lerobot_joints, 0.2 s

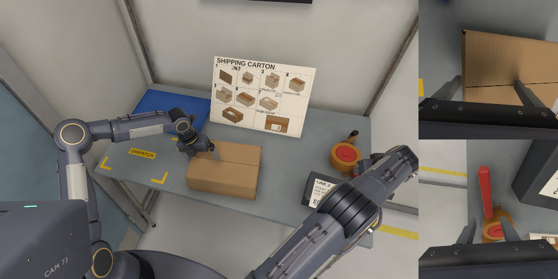R joints 24 52 -20 49 20 55 122, 627 -520 960, 37 9 -92, -23 97 1, 50. L joints 15 56 46 84 -50 61 49, 540 58 964, 3 -25 -97, 8 -96 25, 110. Torso joints 570. Base. Camera 31 -224 1832, 55 26 -79, 30 -95 -10
{"right_j1.pos": 24.0, "right_j2.pos": 51.7, "right_j3.pos": -19.8, "right_j4.pos": 49.4, "right_j5.pos": 19.7, "right_j6.pos": 55.2, "right_j7.pos": 122.1, "right_grip.pos": 45, "left_j1.pos": 15.4, "left_j2.pos": 56.0, "left_j3.pos": 45.8, "left_j4.pos": 84.3, "left_j5.pos": -50.1, "left_j6.pos": 61.0, "left_j7.pos": 48.9, "left_grip.pos": 100, "t1.pos": 570.0, "forward.pos": 0.0, "left.pos": 0.0, "turn_left.pos": 0.0}

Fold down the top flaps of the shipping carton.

{"right_j1.pos": 24.6, "right_j2.pos": 50.2, "right_j3.pos": -20.0, "right_j4.pos": 51.9, "right_j5.pos": 19.9, "right_j6.pos": 53.6, "right_j7.pos": 121.4, "right_grip.pos": 45, "left_j1.pos": 14.0, "left_j2.pos": 57.2, "left_j3.pos": 45.5, "left_j4.pos": 83.0, "left_j5.pos": -50.2, "left_j6.pos": 61.9, "left_j7.pos": 48.0, "left_grip.pos": 100, "t1.pos": 569.8, "forward.pos": 0.0, "left.pos": -2.8, "turn_left.pos": 0.9}
